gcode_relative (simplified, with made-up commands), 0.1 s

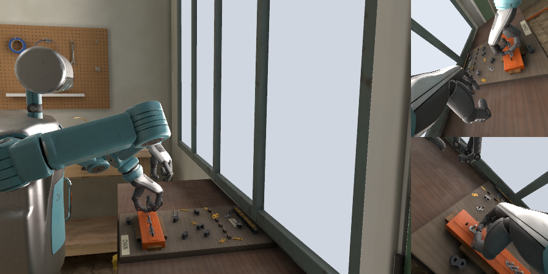R 401 70 43, -10 4 -99, 99 8 -10, 0, tips 18 36 106, 19 51 108, 7 45 63. L 466 240 102, 0 0 -100, -57 82 0, 15, tips 17 -25 106, 17 -68 108, 6 -43 74. Base. Camera 310 -1067 445, 24 96 -13, 97 -24 1

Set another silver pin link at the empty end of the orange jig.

T1 G91 G1 X0.0 Y0.0 Z0.0 A0.5 B-0.5 C0.0 S0.0
T2 G91 G1 X0.0 Y0.0 Z0.0 A0.0 B0.0 C0.0 S15.5
